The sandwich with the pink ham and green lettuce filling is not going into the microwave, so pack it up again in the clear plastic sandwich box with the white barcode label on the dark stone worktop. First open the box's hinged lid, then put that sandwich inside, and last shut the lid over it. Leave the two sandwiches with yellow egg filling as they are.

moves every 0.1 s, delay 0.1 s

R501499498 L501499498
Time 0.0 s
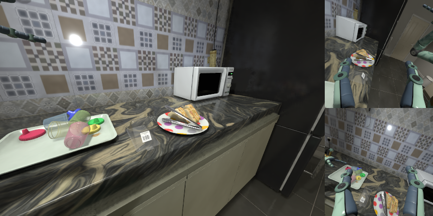C519 R514439300431507572565464567083t500451596i500549597e567493277 L442485304585507552552470420083t500550596i500451597e414532243

R500504499499501500500
R499510500498502500500
R496522502495503500500
R492535505491505501500
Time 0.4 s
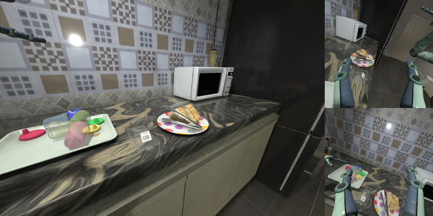C519 R514442300432509573566466566083t500451596i500549597e567495276 L442485303585507552552470420083t500550596i500451597e414532243

R490544507489507501500
R490548507489507500500
R490550507489507500500 L501499499
R490550507489506500500
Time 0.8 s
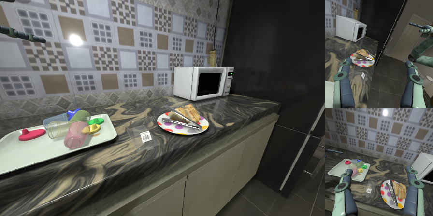C519 R509462304439521577573477564083t500450596i500549597e566507273 L442485303585507552552470420083t500550596i500451597e414532243

R489549507490506500500
R489549507491506500500
R490548507492505500500
R490548508492505501500
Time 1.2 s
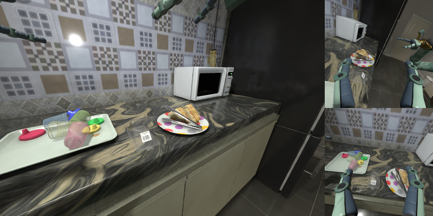C519 R504484308446532578579486560083t500450596i500549597e562521265 L442485304585507552552470420083t500550596i500451597e414532243

R490548508492505501500
R490548507493504500500
R490548507494504500500
R490548507495503500500e495515480
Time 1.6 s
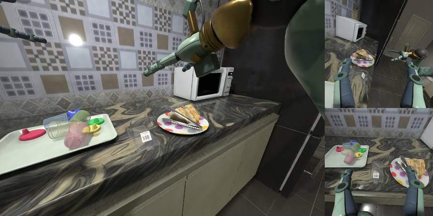C519 R500506312451541577583493556083t500450596i500549597e559532255 L442485304585507552552470420083t500550596i500451597e414532244

R490547507495503500500
R491547508495503500500
R491546508496502500500
R490546507497502500500
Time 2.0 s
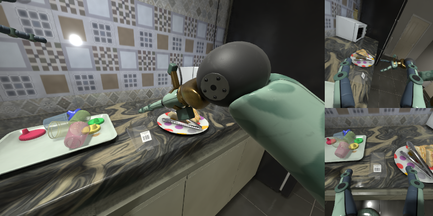C519 R495530316455547576585498552083t500450596i500549597e554539245 L442485304585507552552470420083t500550596i500451597e414532244

R491545507498502500500e491507489
R491544507498502500500e491505493
R493536505
R495524503499500501500
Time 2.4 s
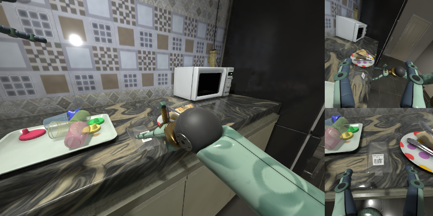C519 R491547319457550575587499550083t500450596i500549597e551541241 L442485304585507552552470420083t500550596i500451597e414532244

R498513501
hold
hold
hold
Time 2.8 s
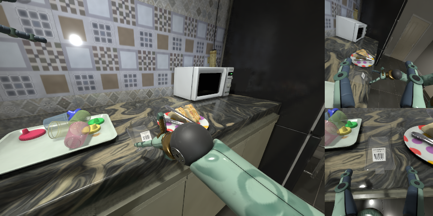C519 R490552320456550575587500550083t500450596i500549597e549542240 L442485304585507552552470420083t500550596i500451597e414532244

hold
hold
R501498499
hold
R501498498
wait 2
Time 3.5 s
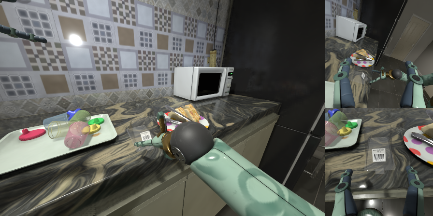C519 R490552320456550575587500550083t500450596i500549597e549542240 L442485304585507552552470420083t500550596i500451597e414532244

hold
L501499500501500500500
L502497502502499500500
L503494506504498499500
R501499499 L503491510506497498500e498497505
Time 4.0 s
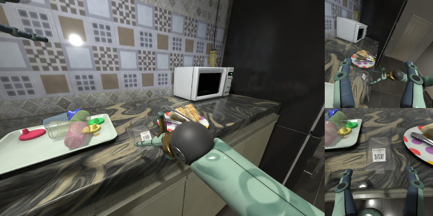C519 R490552320457550575587500550083t500450596i500549597e549542240 L443484305584505554553472420083t500550596i500451597e415532245

L504489513508496498500e497496506
L506487516510495498500e498496508
L507485519512494498500e498496511
L507483520514493498500e497495512
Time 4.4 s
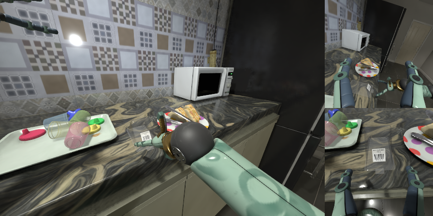C519 R490552320456550575587500550083t500450596i500549597e549542240 L444480312581496559557480420083t500550596i500451597e414531247

L508480522515491498500e497494514
L508478523517490499500e497493515
L509476522520489499500e497492515
L509474521522488499500e497492516
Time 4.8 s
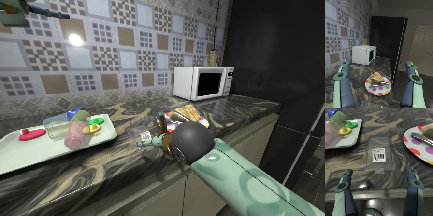C519 R490552320457550575587500550083t500450596i500549597e549542240 L447471323572479566567498426083t500550596i500451597e412528253

L510473519523487500500e497490517
L511472515525485500500e496489517
L511471511528484500500e496488516
L512472506530484501500e496487516
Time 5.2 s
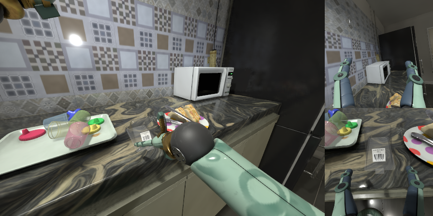C519 R490552320457550575587500550083t500450596i500549597e549542240 L451459331558454567581522446083t500550596i500451597e411524260

L513473499531484501500e496486516
L513474492532483501500e496485515
L514477486534483500500e495483514
L515481478537484500500e495482513
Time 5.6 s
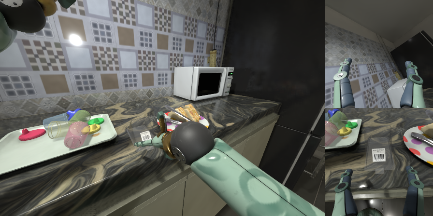C519 R490552320457550575587500550083t500450596i500549597e549542240 L456447330544426551590541483083t500550596i500451597e409518266

L516486470539485501500e495482513
L519492463543486501500e497481515
L525500456549487503500e501481518
L533509453552490507500e505482521
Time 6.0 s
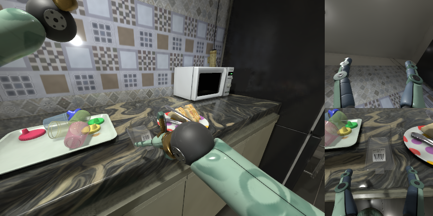C519 R490552320457550575587500550083t500450596i500549597e549542240 L464442316538408506587538530083t500550596i500451597e407510272

L539517457550493512500e510484523
L543523465546495515500e513485524
L545528473544495518500e515483524
L543532481543495520500e515480523
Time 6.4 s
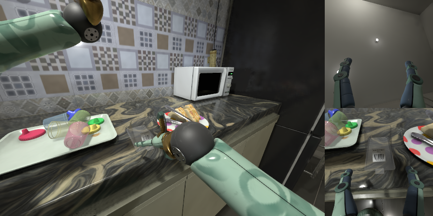C519 R490552320457550575587500550083t500450596i500549597e549542240 L483453298558440445576517563083t500550596i500451597e412501284

L539537488543496521500e515478522
L534541496542497522500e515476520
L528542505541497523500e514474517
L520541513541496524500e514473515
